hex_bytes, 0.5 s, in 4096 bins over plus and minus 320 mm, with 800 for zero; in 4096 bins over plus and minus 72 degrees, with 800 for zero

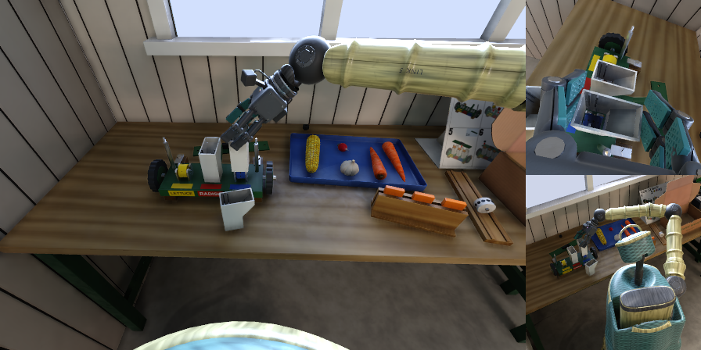R -70 301 498, -72 70 2, 3 -1 100, 76. Base. Camera 495, 0 67 74, 100 0 0

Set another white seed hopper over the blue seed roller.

7D97FD8298008008005ED800800800
